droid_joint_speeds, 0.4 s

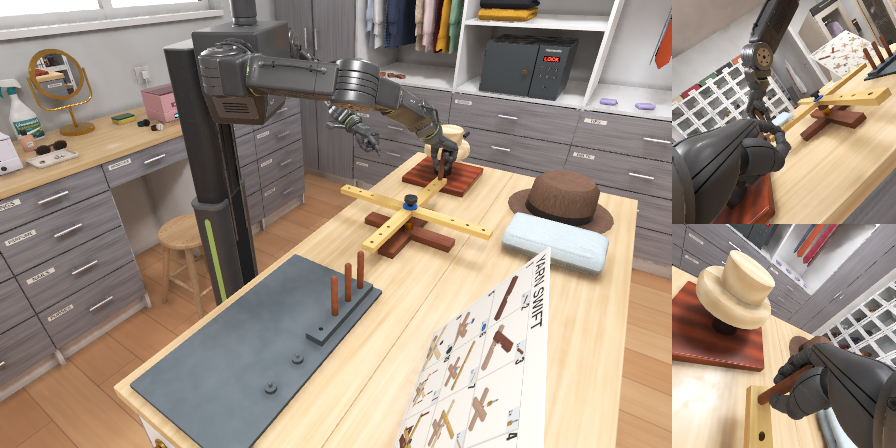R joints 90 12 -117 78 58 -34 60, 602 45 135, 5 4 -100, 85 52 6, 10, tips 13 29 104, 20 51 105, 5 51 105, -8 35 52, -18 34 47. L joints 2 69 -46 133 -6 -22 63, 377 143 111, 29 -35 -89, -75 49 -44, 0, tips 28 -66 79, 24 -92 102, 4 -33 54, -8 -32 49, -18 -32 46. Torso joints 841. Base. Camera 499 -1090 629, -16 83 -54, 98 18 -1

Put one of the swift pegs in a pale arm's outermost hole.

[-0.01, 0.01, 0.00, 0.02, -0.03, -0.01, 0.03, 1.00, 0.000, 0.000, 0.000, 0.000, 0.000, 0.000, 0.000, 0.000, 0.000, 0.000, 0.000, 0.000, 0.000, 0.000, 0.000, 0.00, 0.00, 0.00, 0.00, 0.00, 0.00, 0.00, 1.00, 0.000, 0.000, 0.000, 0.000, 0.000, 0.000, 0.000, 0.000, 0.000, 0.000, 0.000, 0.000, 0.000, 0.000, 0.000, 0.000, 0.000, 0.000, 0.000]
